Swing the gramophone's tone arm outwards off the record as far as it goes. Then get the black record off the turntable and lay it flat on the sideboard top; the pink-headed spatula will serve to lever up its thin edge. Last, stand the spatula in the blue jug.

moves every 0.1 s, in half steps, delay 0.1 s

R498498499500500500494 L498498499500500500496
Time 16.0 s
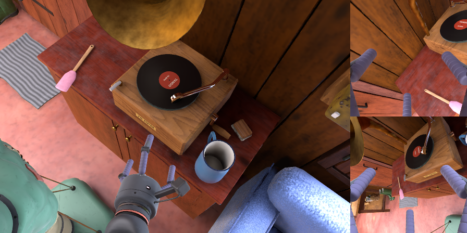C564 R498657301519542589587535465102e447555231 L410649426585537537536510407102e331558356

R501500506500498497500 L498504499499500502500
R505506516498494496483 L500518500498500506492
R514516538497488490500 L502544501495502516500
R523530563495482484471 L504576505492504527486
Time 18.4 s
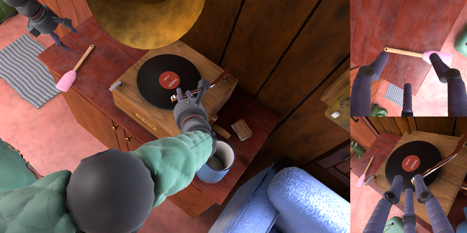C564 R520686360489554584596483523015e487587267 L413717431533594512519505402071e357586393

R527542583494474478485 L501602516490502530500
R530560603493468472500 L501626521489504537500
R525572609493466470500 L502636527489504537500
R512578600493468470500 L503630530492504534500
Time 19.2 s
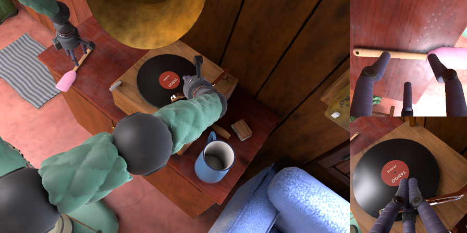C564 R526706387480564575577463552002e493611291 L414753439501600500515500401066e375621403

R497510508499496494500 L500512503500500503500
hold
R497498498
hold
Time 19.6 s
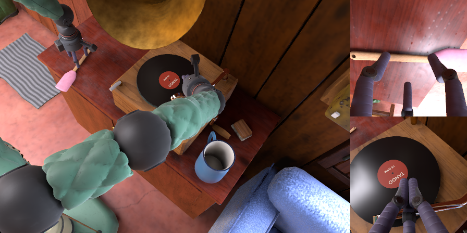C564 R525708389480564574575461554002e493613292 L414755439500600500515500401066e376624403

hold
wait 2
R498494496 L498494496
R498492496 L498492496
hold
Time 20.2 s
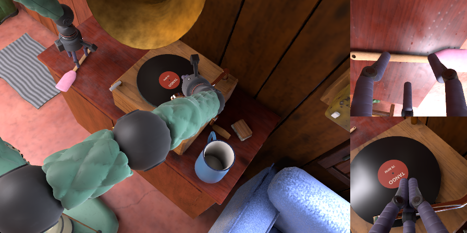C564 R525708389480564574575461554002e493612292 L415755439500600500515500401066e376623403

R498494496
hold
hold
R497508500 L501512498500502500500
R498522503 L501526498
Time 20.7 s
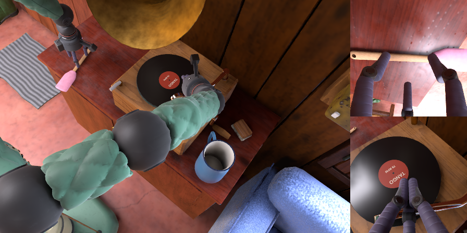C564 R525708388480564574575461554002e493612292 L415755439500600500515500401066e376624403

R500542507 L501542498500504500500
R501554508 L502548501502504501500
R508546496 L502544501
R516532479 L501534498500502500460
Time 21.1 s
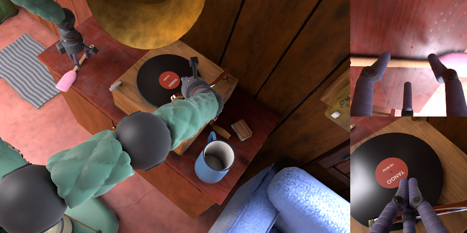C564 R525715390480564574575462554002e494619294 L415762440500600500513500401066e377631403

R522512464 L500518497501502498460
R524502458 L498506496501500498460
R527500455
R525500457 L498498499500500500460
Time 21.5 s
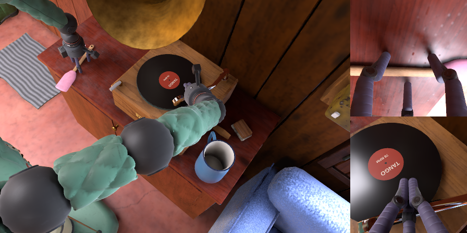C564 R529717385480564574575461554002e496620291 L415766439500600500512500401057e377633403

R529500459 L498498499500500500460
R530500460 L499498502500500500467
R529498465
R527498468
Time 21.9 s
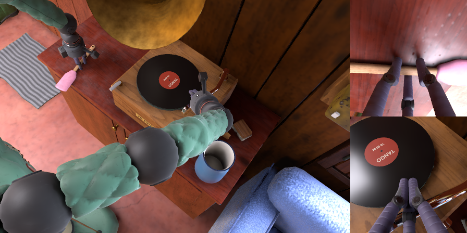C564 R534718379480564574575461554002e498621287 L415766440500600500512500401026e377634403

R522496474
R517496480
R511496488
hold
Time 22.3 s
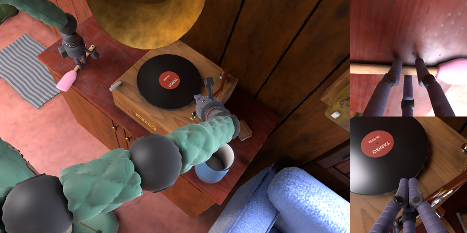C564 R537718375480564574575462554002e499622285 L415766440500600500512500401025e377634403

hold
hold
hold
R494494501 L500482497501504498500
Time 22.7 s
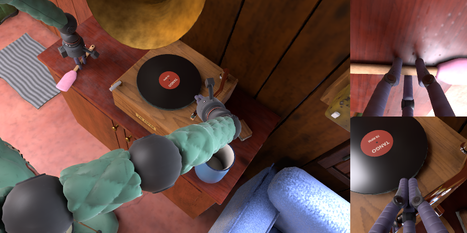C564 R538718375480564574575462554002e499622285 L415766440500600500512500401025e378634403

R483490510 L500464497501508498500
R463488525 L501430496504518495500
R441488541 L500402490505526494500
R424492550 L503390477507536488500
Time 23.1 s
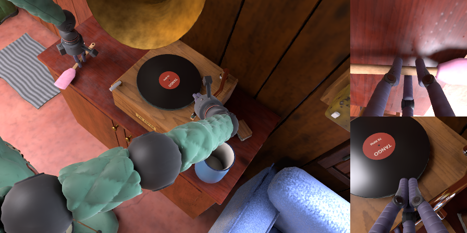C564 R534717378480564574575461554002e497620287 L416757439502600502504502400025e376625403

R412500556 L505390461508542486500
R412504556 L508402446512544484500
R416508554 L510414437515544484500
R432510544 L512422434515544484500
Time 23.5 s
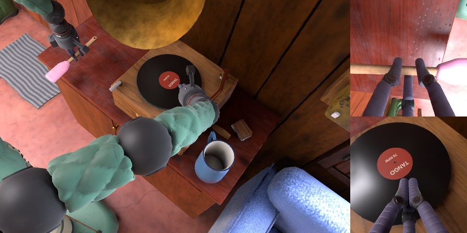C564 R520718388480565574575462554002e493617293 L417741432512599507480509402025e371606400

R450516530 L514424432513546482500
R471524515 L514424432513546482500
R486528505 L512426431515544484500
R494522491 L511432433514542485500
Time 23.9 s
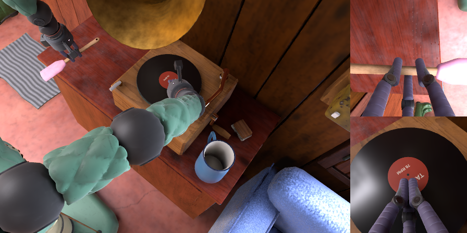C564 R514721392480564574575461554002e491619296 L419729422524597511458520412025e367593395

R496514479 L511438436514540485500
R496506472 L509446439512538487500
R495506466 L509454442512536487500
R495506466 L508460443514534488500
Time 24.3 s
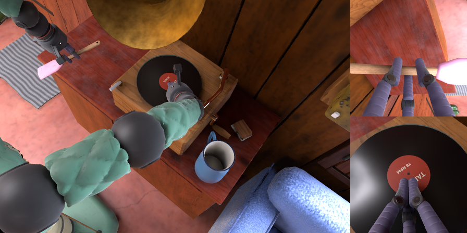C564 R514723389481564574575461553002e491619294 L421719413534593512441531425025e362585387

R495506466 L509462442516536489500
R495506466 L509462439518538489500
R495504474 L508464436518542489500
L511466436520544487500
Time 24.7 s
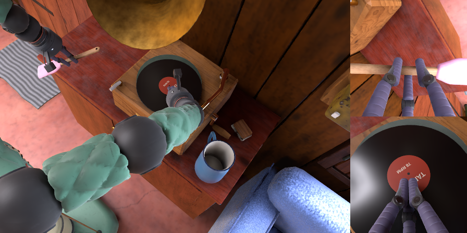C564 R514723384481564575575461553002e492618292 L422713404542590513430542443025e357583375

R494504491 L510468437522544487500
L510468437522544487500
L509468439522542487500
L509468442521540489500
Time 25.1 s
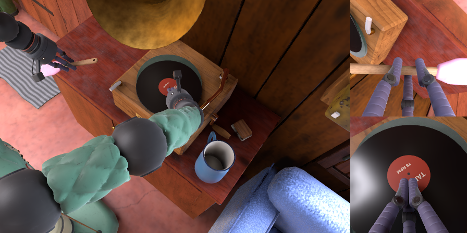C564 R513723384480564574575461553002e492618291 L424708394552584512422553468025e351583362

L508474453517532490500
L505480466512524494500
L503488480
hold
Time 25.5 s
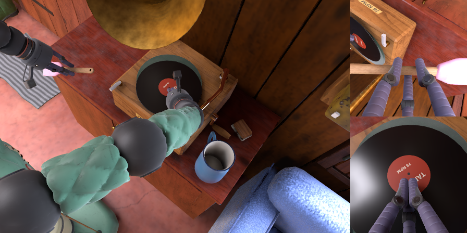C564 R513723384480564574575461553002e492618291 L425705388557581511420558484025e348583356

hold
L500496497
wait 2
R496492495500498500500 L502496494501502498500
R498476493501494496500 L507494490504504498500
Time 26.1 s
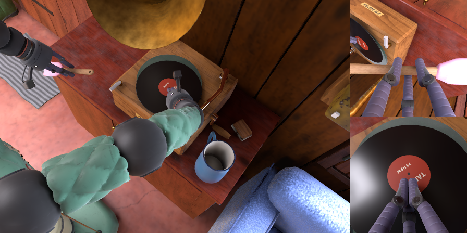C564 R513723384480564574575461554002e492617291 L426705387558581510420559485025e348582355

R498446486504488491500 L515492484505508496500
R499420479508480483510 L524488475509512494500
R498422463511474478507 L534486465513516492500
R497438450513468472511 L543484457516520492500
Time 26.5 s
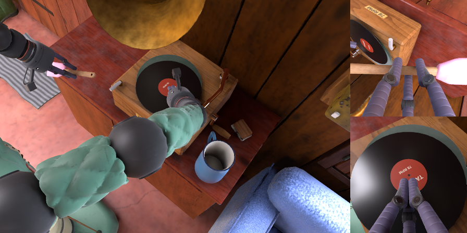C564 R513713381478563575566454559002e491610287 L429703384560579510421561493025e348584352

R500458440515466471500 L549484452517522490500
R500470437515464471508 L553482450518524489500
R500476434515464471500 L554482448518524489500e509522469
R500476434515464471513 L554480448520524490500e513512480
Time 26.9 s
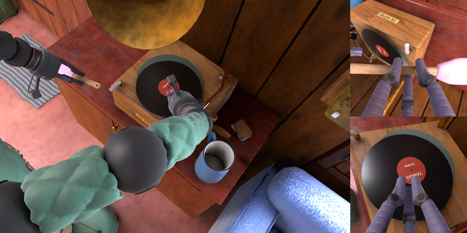C564 R514707371474561575545439565020e491605280 L438701376566575510425565509025e349588345

R498476433516464469500 L554480448520524490500e520506493
R500476434516466469506 L553482447518524489500e524502501
R498476436515466471500 L554484448518526489500e528504503
R498476436515464471506 L554484448520526490500e530504503
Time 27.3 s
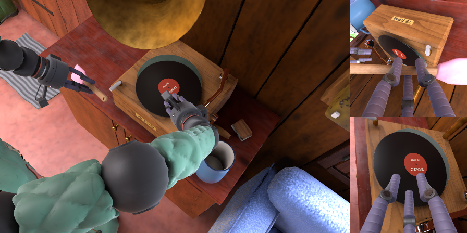C564 R514704360470559575520427566031e492602273 L447699368571570508431567526025e352588343

R498476436515464471500 L556486449520526490500e533508503
R500478434515464471507 L556488449520524490500e536504505
R497478435515464471500 L556492452520524490500e542510507
R494480435515464471500 L556496452522524491500e545510507
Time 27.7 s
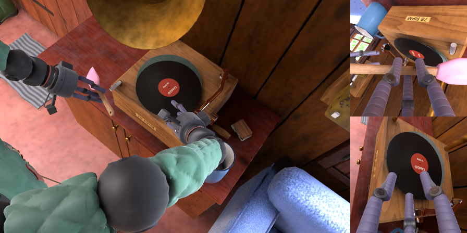C564 R514701349465558573494421561044e492599267 L457697360575566505439567543025e357589344

R490482434515466471500 L558498453522524491500e550510507
R485486434515466471500 L559502455522524494500e557512508
R480488434516464469500 L560506457522524494500e561516509
R477492435516464469503 L560510457522524494500e567516511
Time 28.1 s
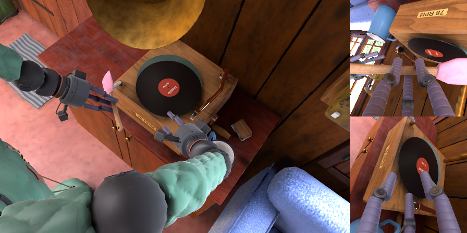C564 R512699339461559571470419550044e491596261 L467698352578562503448562559025e366591344

R471496435515464471500 L560512457522524494500e572516512
R468498436515466471500 L560514460524524495500e573514510
R466498436515464471500 L562518461524524495500e578520509
R466498436513464470500 L561522463522524497500e577520508
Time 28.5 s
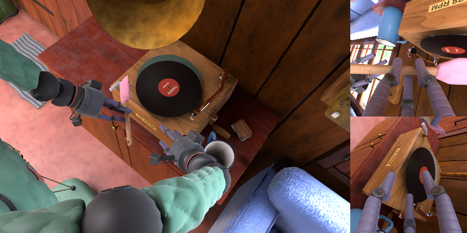C564 R508699328457560568447422535047e489594255 L478701346580560500459555573025e377593346

R467498435513464470500 L561522463522522497500e573526500
R467500435515466471500 L559522465522522497500
R469498439515468471500 L551518469520520497500
R469498444512470474500 L542514474517516498500
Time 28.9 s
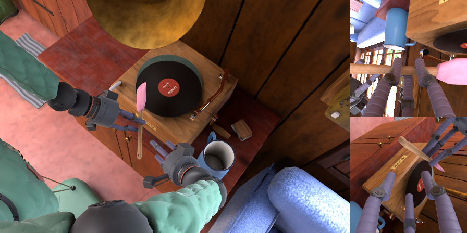C564 R503699317455562564429431517047e486591250 L489705340581559497470546584025e388598345

R475498456510476480500 L529510482513512500500
R481498468506482485500 L518506489508508499500
L509500494
hold
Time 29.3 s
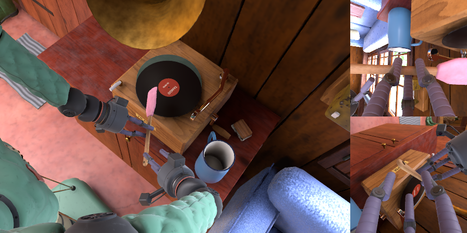C564 R500699311454563562422438505047e484589248 L493707337581559496475541588025e392600344

R494496498
R496496499
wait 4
R496496502 L494496501
hold
hold
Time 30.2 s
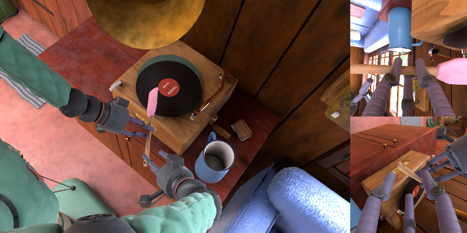C564 R500699311454564562421438504047e484589248 L493707337581559495475541588025e392600344

hold
hold
R492504507
R486512515
R475524526
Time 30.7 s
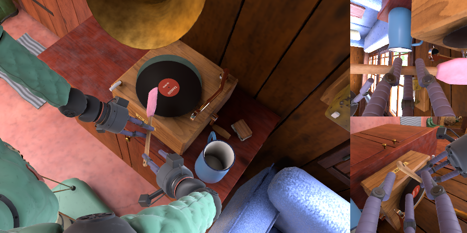C564 R499700312453564562421438504047e484589248 L493707337581559496475541588025e392600344

R469534534
R464540541
R463540542
R468534536
